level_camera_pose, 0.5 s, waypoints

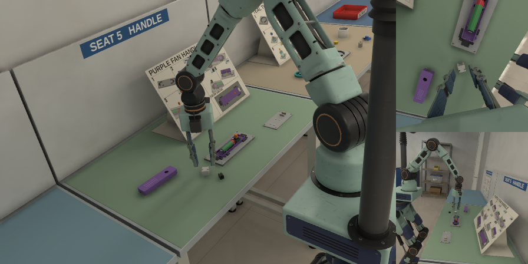R -86 726 1046, 0 100 0, 100 0 -9, 42. Base. Camera 785, -7 51 86, 99 14 0
R478682512500600500600500491042 B500500500

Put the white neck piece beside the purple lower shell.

R478688511500600499600500491042
